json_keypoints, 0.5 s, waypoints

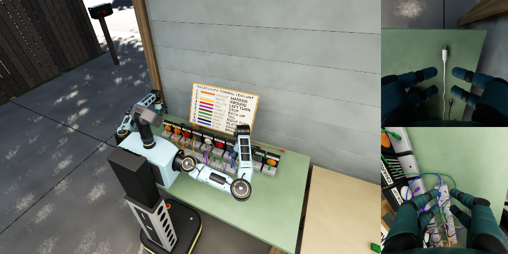R 327 -421 195, 0 0 -100, -98 18 0, 19, tips 19 -18 131, 19 18 131, -19 18 131, -19 -18 131. L 611 382 71, 0 -7 -100, 100 0 0, 21, tips 19 19 109, 19 -19 109, -19 -19 109, -19 19 109. Base. Camera -457 -612 1154, 63 41 -66, 48 -87 -9
{"right": {"points": [326.6, -421.2, 315.0, 346.0, -424.9, 195.0, 307.6, -417.9, 195.0], "thumb": [18.6, -17.7, 131.1], "index": [18.6, 17.5, 131.1], "middle": [-18.6, 17.9, 131.3], "ring": [-18.6, -17.5, 131.5]}, "left": {"points": [610.9, 389.8, 190.3, 631.1, 381.6, 70.6, 590.2, 381.6, 70.6], "thumb": [18.6, 18.6, 108.9], "index": [18.6, -18.6, 108.5], "middle": [-18.6, -18.7, 108.8], "ring": [-18.6, 18.7, 108.6]}, "base": [0.0, 0.0, 0.000]}

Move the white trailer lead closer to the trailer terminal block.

{"right": {"points": [326.3, -421.1, 315.0, 345.7, -424.8, 195.1, 307.7, -417.9, 194.9], "thumb": [18.6, -16.9, 131.1], "index": [18.6, 16.8, 131.1], "middle": [-18.6, 18.0, 131.3], "ring": [-18.6, -18.1, 131.5]}, "left": {"points": [609.7, 386.3, 111.0, 631.3, 377.6, -8.6, 589.2, 377.7, -8.8], "thumb": [18.6, 19.5, 109.5], "index": [18.6, -18.8, 108.9], "middle": [-18.6, -19.6, 109.2], "ring": [-18.6, 18.8, 108.9]}, "base": [-0.2, 0.0, 0.000]}
